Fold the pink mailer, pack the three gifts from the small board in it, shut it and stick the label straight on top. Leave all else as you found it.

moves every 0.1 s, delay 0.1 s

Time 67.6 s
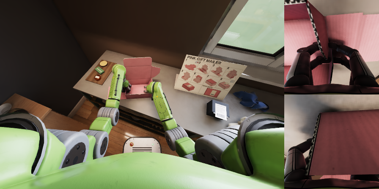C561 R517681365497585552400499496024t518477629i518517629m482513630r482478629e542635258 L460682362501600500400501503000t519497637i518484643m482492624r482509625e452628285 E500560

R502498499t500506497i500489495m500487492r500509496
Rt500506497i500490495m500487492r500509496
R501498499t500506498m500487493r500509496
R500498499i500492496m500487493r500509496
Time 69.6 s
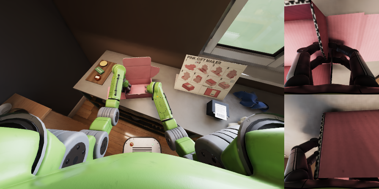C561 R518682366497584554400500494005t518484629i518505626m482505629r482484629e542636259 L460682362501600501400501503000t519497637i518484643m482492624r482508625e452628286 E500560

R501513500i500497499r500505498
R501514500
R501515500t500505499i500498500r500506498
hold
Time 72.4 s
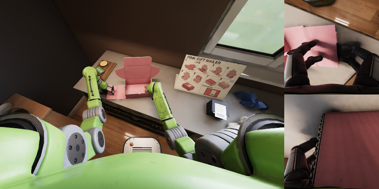C561 R518683367497584554400500494005t519484629i518505626m482505629r482484628e542636260 L423682357521598498402521506061t518531631i518454647m482469631r482531630e434627286 E500560

L502498500i500505496
Li500504494
Li500504494
Li500504494
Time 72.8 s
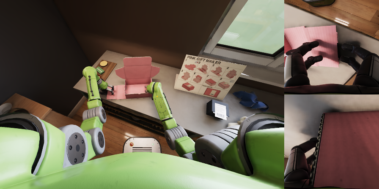C561 R518683367497584554400500494005t519484629i518505626m482505629r482484628e542636260 L423682357521598498402521506054t518531631i518461641m482469631r482531630e434627286 E500560

Li500504494
L500502501i500502496m500501500r500499500
L499507503500501499500t500499499i500504493
L498512505500502499500i500505495
L500511503499505500500t500499500i500505496
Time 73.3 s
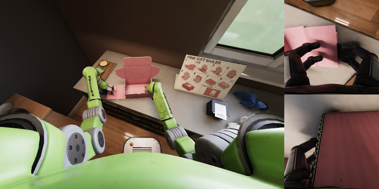C561 R518683367497584554400500494005t519484629i518505626m482505629r482484628e542636261 L423684358522598498403522507048t518530631i518467633m482470631r482530630e434627287 E500560

L502508500498508501500t500497500i500505498m500504499r500496499
L503504500498506500500t500499500i500501500m500501500r500499500
L502502501499502500500r500500501
Lt500501500r500502501
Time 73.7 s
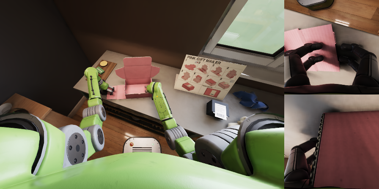C561 R518683367497584554400500494005t519484629i518505626m482505629r482484628e542636260 L423686358521598494404522515041t518528630i518471630m482472630r482528629e434626289 E500560

Lm500499500
Lr500503502
L503501501500499500500
L505501501
L505502501501501500500
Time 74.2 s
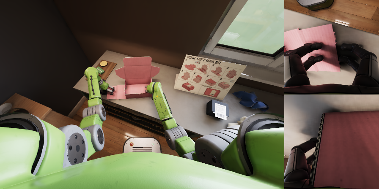C561 R518683367497584554400500494005t519484629i518505626m482505629r482484628e542636261 L424686358521598494403521514043t518529630i518470631m482471630r482529630e434627288 E500560

L504502500502502500500
L504501500505500499500
L503501500508498499500
R501514499 L502500501510498499500r500499501
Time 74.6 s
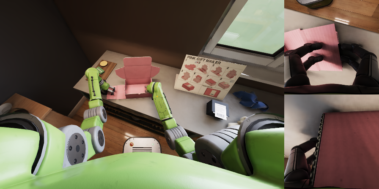C561 R518683367497584554400500494005t519484629i518505626m482505629r482484628e542636260 L425686358521598500403521516043t518529630i518470631m482471630r482532631e436629284 E500560

L502500501509497499500r500498500
L502500503506493499500t500501501r500497500
L502501504503489499500r500496499
L502501505501487499500r500496499
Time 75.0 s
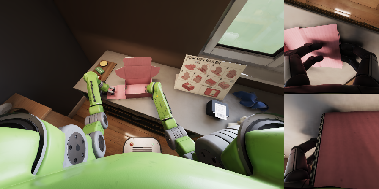C561 R518683367497584554400500494005t519484629i518505626m482505629r482484628e542636261 L425685358521597512403520512043t518529630i518470631m482471630r482532632e437632279 E500560

L502501505500487499500
L502501504499487499500r500497499
L500502504498486499500r500497499
L500502505497486498500
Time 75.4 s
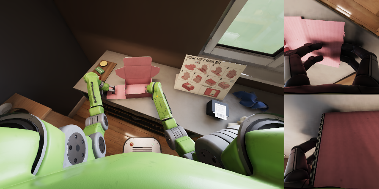C561 R518683367497584554400500494005t519484629i518505626m482505629r482484628e542636261 L425685360519597516403521491044t518530630i518470631m482471630r482529631e437632278 E500560

L500501505496488498500r500500499
L500501504491491498500t500499501r500501500
L500501504487494497500
L500500504485495497500r500501500
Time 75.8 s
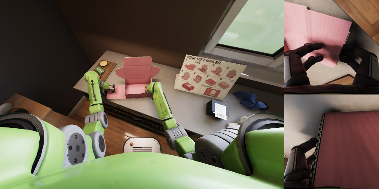C561 R518683367497584554400500494005t519484629i518505626m482505629r482484628e542636261 L425685361520598509406522473045t518531631i518470631m482471630r482528630e435628284 E500560

L500499503485496498500t500498500
L500499503485497498500t500498499i500505499m500504499r500495499
L500499503484498497500t500495498i500510497m500510498r500490497
L500499502484498497500t500491496i500514494m500515495r500486494
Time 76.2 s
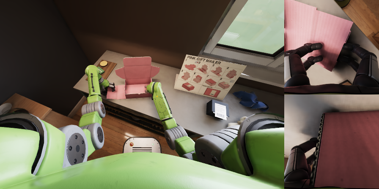C561 R518683367498584554400501494005t519484629i518505626m482505629r482484628e542636261 L425685362524597491408519465044t518531632i518471631m482470630r482528630e433622294 E500560

L501500501486500498500t500491496i500510496m500512496r500490496
L503500499491506498500i500505499m500508499r500495499
L505500498496511498500t500493497i500499502m500503503r500498501
L506501497498514498500t500496497i500496503m500499505r500500501
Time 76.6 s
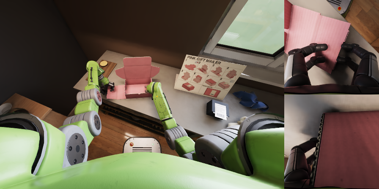C561 R518683367498584554400501494005t519484629i518505626m482505629r482484628e542636260 L425684361527592473408517464030t518529632i518483626m482479625r482520627e430611306 E500560

L506501496498515498500i500495503m500496506r500500501
L506501495499516498500t500499498i500495502m500494506r500501500
L505502495501517498500t500499499m500495504r500501500
L504502495501517498500i500497501e505507497
